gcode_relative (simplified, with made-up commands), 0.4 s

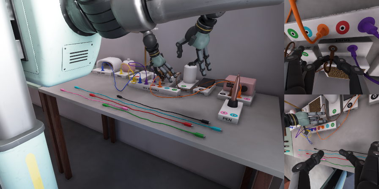R 482 -269 1022, 31 46 -84, 1 -88 -48, 40, tips 0 -30 145, 23 101 131, 0 28 146, -23 100 132. L 693 -60 853, 33 -20 -92, 24 96 -12, 4, tips 0 11 143, 23 -78 145, 0 -10 146, -23 -77 145. Base. Camera -255 -529 1180, 77 50 -39, 54 -84 -1

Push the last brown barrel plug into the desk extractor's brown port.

T1 G91 G1 X-0.1 Y-0.5 Z-0.1 A0.0 B0.0 C0.0 S39.6
T2 G91 G1 X0.5 Y-0.5 Z-8.7 A-0.4 B0.3 C-0.2 S0.0
